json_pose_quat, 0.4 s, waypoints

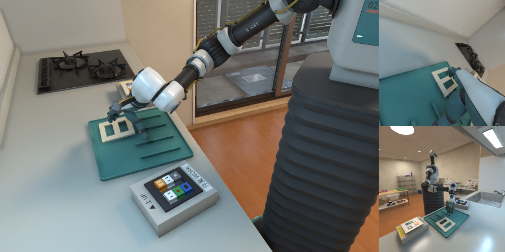R 313 -590 81, -5 -1 -100, -12 -99 1, 96, tips 15 -31 112, 21 124 112, 4 124 113, -13 125 109, -29 121 89. Base. Camera 859 -47 616, -71 -41 -57, -50 87 0
{"arm": {"position": [0.313, -0.590, 0.081], "rotation": [0.005, 0.998, -0.060, -0.027], "gripper": 0.096, "thumb": [0.015, -0.031, 0.112], "index": [0.021, 0.124, 0.112], "middle": [0.004, 0.124, 0.113], "ring": [-0.013, 0.125, 0.109], "little": [-0.029, 0.121, 0.089]}, "base": [0.000, 0.000, 0.000]}

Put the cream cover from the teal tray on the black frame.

{"arm": {"position": [0.266, -0.688, 0.074], "rotation": [-0.007, 0.951, -0.306, -0.041], "ring": [-0.013, 0.125, 0.110], "little": [-0.029, 0.120, 0.089]}}
